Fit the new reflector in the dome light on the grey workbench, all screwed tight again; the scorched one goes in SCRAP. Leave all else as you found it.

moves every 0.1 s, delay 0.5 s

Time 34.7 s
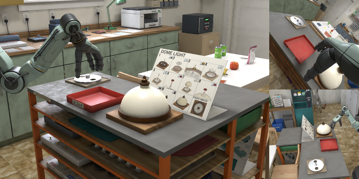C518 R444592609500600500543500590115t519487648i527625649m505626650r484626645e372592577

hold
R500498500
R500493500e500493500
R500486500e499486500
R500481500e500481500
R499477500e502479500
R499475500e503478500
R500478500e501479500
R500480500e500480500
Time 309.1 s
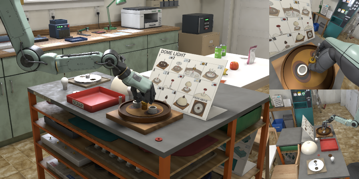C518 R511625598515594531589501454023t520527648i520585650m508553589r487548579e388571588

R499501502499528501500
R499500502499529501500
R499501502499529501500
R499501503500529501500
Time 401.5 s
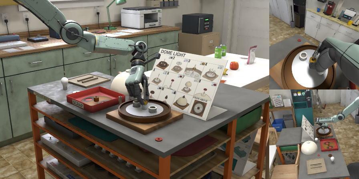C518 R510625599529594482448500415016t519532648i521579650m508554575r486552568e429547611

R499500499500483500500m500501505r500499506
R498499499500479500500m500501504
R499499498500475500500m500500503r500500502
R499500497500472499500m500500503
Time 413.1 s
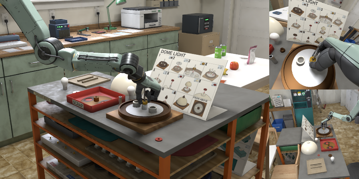C518 R511625598490594533596500529011t519535649i521577650m508553581r487549572e405565580

R499500500499524499500
R499500501499523500500t503515496m500501499r500502499
R499500501500523500500
R499500501500523500500
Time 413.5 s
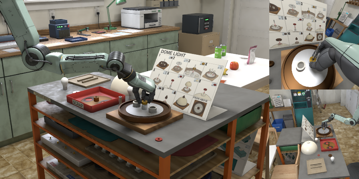C518 R511625598503594535600500492011t519535649i521577650m508553578r487550569e392570585

R499500501499523500500
R499500501499525500500
R499500501500526501500
R499500501500527501500
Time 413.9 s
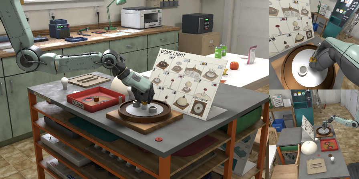C518 R511625598517594531588500452011t519535649i521576650m508554576r487552568e387572588

R499500502499528501500
R499500502499529501500
R499500502500530501500
R500500502500530501500
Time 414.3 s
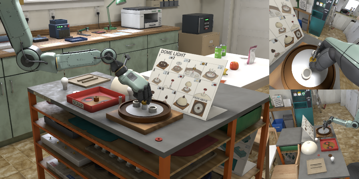C518 R511625599527594523564500423011t519535649i521577650m508554576r487552568e388571592

R500500502499530502500
R500500502499530502500
R500500502500530502500
R500500502500528502500
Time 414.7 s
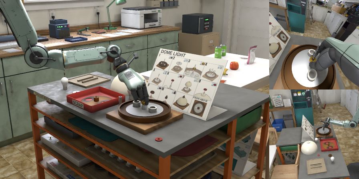C518 R510625599535593509524500403011t519535649i521577650m508554576r487552568e397568598

R501500502500524502500
R500499501501522502500t503512497i502489497
R500499500501515501500t502505499i501495499
R500500500500507501500t500499500i500499500
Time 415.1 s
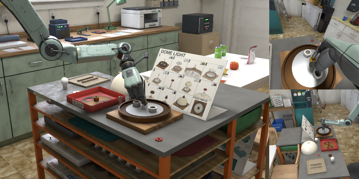C518 R510625599535593493479500402011t519535649i521577650m508554576r487552568e413559606

Ri499500500
Ri500501500
Rt501499500
Rt501498500i500502500
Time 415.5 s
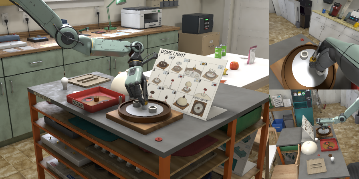C518 R511625599531593483450501414011t519535649i521577650m508554576r487552568e427548610

Rt501494500i499506500m500500502r500499502
Rt500494500m500498505r500497507
Rt500496500m500498509r500497508
Rm500498509r500498508
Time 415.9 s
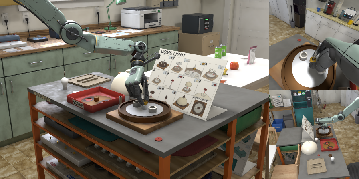C518 R510625599530594482448500415014t519533649i520579650m508554576r487552568e429547611

R500500500500497501500m500500506r500499505
R499500499500489501500m500501504r500500504
R499500499500482500500m500500503r500500502
R498499498500478499500m500500503
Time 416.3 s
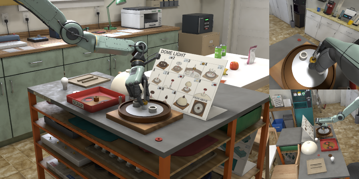C518 R510625599530594482448500415022t519527649i520585650m508552581r487549573e429547611

R498499498500475499500m500501502
R499500497500472500500
R500500497500471500500
R501501498500470499500
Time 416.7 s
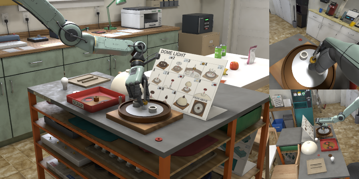C518 R510625599530594486458500409023t519527649i520585650m508552587r487549579e422553609

R501501497500470499500
R500500497500470499500
R500500498500470499500
R501500498501471499500
